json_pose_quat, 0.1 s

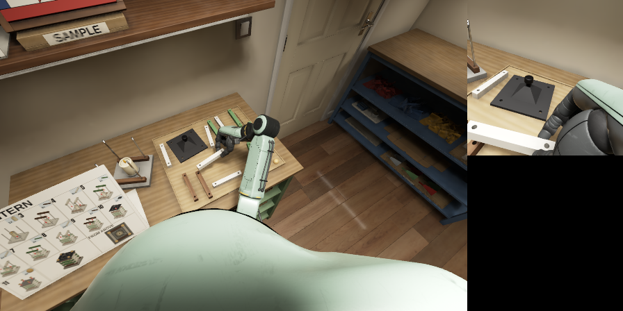R 563 -127 98, -10 40 -91, 97 23 -1, 2, tips 19 41 148, 22 73 150, 8 53 80, -14 50 71. Base. Camera 97 -23 781, 52 -18 -83, -33 -95 0
{"arm": {"position": [0.563, -0.127, 0.098], "rotation": [0.169, -0.607, -0.766, -0.130], "gripper": 0.002, "thumb": [0.019, 0.041, 0.148], "index": [0.022, 0.073, 0.150], "middle": [0.008, 0.053, 0.080], "ring": [-0.014, 0.050, 0.071]}, "base": [0.000, 0.000, 0.000]}

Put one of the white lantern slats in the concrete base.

{"arm": {"position": [0.602, -0.098, 0.116], "rotation": [0.174, -0.586, -0.781, -0.130], "gripper": 0.000, "thumb": [0.021, 0.056, 0.143], "index": [0.024, 0.058, 0.145], "middle": [0.008, 0.053, 0.078], "ring": [-0.014, 0.050, 0.069]}}
